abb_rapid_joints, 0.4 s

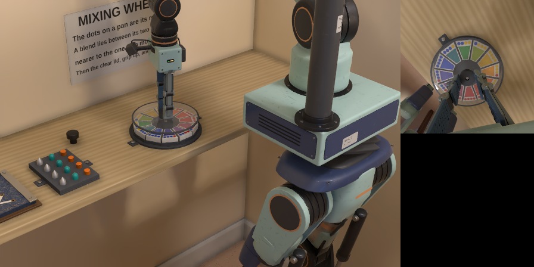R joints 17 43 45 124 -56 35 0, 400 144 70, 1 0 -100, 94 -35 1, 33. Torso joints 422. Base. Camera -773 1053 861, 65 -57 -51, -66 -75 1
MoveAbsJ [16.7,43.4,44.7,123.8,-56.3,35.4,0.1], vmax, fine, tool0;
g_MoveTo 32.8;
Set_torso [421.8];
Set_base [0.0,0.0,0.0];

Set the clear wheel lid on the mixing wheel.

MoveAbsJ [15.5,44.3,43.1,123.7,-57.9,34.3,1.3], vmax, fine, tool0;
g_MoveTo 23.5;
Set_base [-0.1,0.0,0.0];
